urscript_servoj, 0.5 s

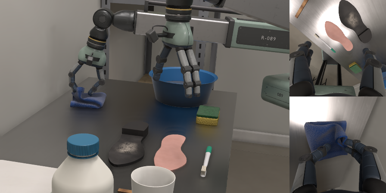R joints 32 94 268 0 -79 -3, 684 -572 49, 22 -14 -97, 84 -47 26, 35, tips 0 -27 145, 12 25 146, -12 25 146. L joints -24 106 274 0 -106 114, 659 -104 190, 0 0 -100, 0 -100 0, 126, tips 0 75 145, 12 -74 147, -12 -74 147. Torso joints 633. Camera 1251 701 462, -51 -81 -30, -85 52 4
servoj([0.5647, 1.6345, 0.268, 0.0015, -1.3722, -0.0517]) # right
rq_move(184) # right
set_thumb([0.000, -0.027, 0.145]) # right
set_index([0.012, 0.025, 0.146]) # right
set_middle([-0.012, 0.025, 0.146]) # right
servoj([-0.4219, 1.8512, 0.274, 0.0000, -1.8506, 1.9914]) # left
rq_move(0) # left
set_thumb([0.000, 0.075, 0.145]) # left
set_index([0.012, -0.074, 0.147]) # left
set_middle([-0.012, -0.074, 0.147]) # left
set_torso([0.633])

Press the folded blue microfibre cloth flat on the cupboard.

servoj([0.5601, 1.6931, 0.267, 0.0052, -1.4054, -0.0466]) # right
rq_move(185) # right
set_thumb([0.000, -0.026, 0.145]) # right
set_index([0.012, 0.026, 0.147]) # right
set_middle([-0.012, 0.026, 0.147]) # right
